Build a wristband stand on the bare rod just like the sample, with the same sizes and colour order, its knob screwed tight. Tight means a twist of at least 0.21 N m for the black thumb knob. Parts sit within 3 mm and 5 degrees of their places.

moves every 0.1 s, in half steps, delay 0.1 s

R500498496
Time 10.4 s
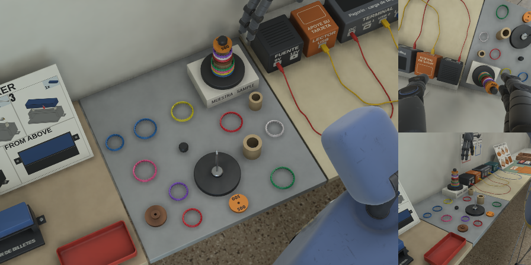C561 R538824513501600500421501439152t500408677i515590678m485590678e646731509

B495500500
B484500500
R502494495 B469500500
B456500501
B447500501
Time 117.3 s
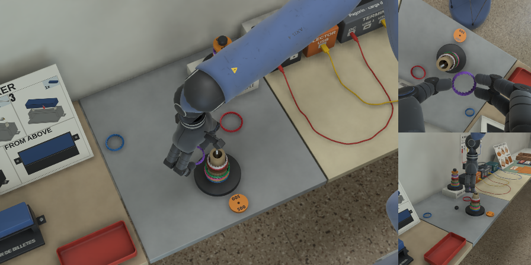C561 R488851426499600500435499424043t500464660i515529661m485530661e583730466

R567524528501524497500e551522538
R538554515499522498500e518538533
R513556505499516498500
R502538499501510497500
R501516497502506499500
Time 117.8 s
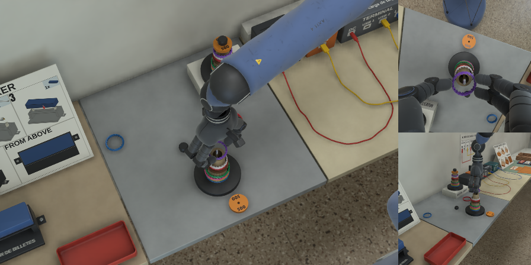C561 R500860432500600500422500438043t500464660i515529661m485530661e594735474

hold
hold
hold
R499502498498500505500
R502504499494500512500
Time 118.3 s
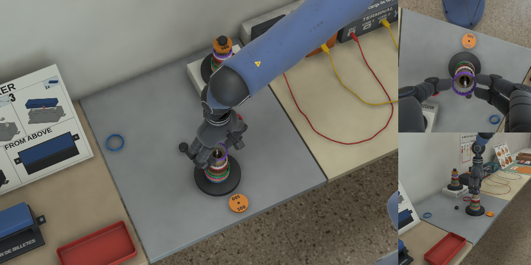C561 R501861432500600500421500439043t500464660i515529661m485530661e593736475

R502508499496500511500
R501512497
R498520496
R498524496
R498524496
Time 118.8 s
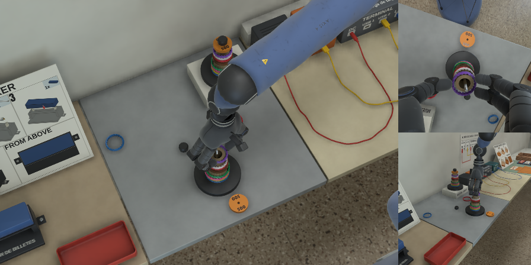C561 R501866432494600498421494439043t500464660i515529661m485530661e597741479

R499522498e494512505
R499512498t500501500i500498499m500497499
hold
R500498496
hold
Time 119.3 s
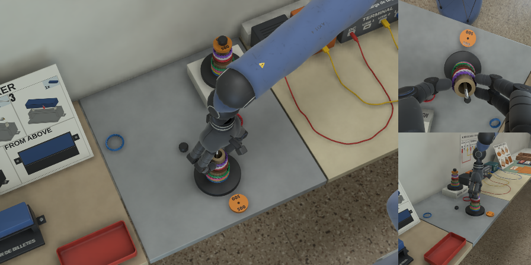C561 R500870432494600498421494439044t500463660i515529660m485530661e595743480

Ri500499499m500498499
Rt500501500i500499500m500499500
R499500498t500499501i500501500m500501500
R499498498t500498503i500502500m500502500
R500494496t500497505i500504500m500504500
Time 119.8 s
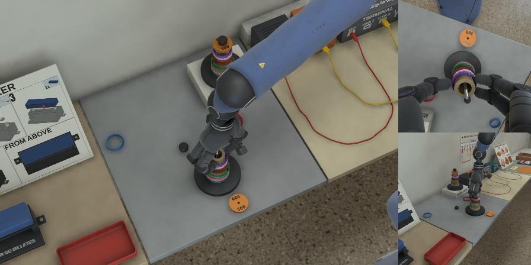C561 R500870432494600498421494439045t500462661i515529660m485531661e595743480

R503484492t500495507i500505500m500505501
R508478485501500497500t500497504i500508505m500506505
R521496465t500501498i500506505
R531526445503500496500
R539552433502500495500e469520499
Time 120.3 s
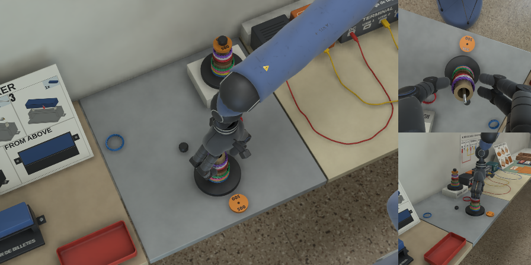C561 R504869427495600498421495439056t500459666i515538665m485538665e596741479

R540564430t500502498e462528498
R540570434500500496500t500500499
R535566443500500496500t500500501
R524552462501500497500t500499501
R512532479501500497500
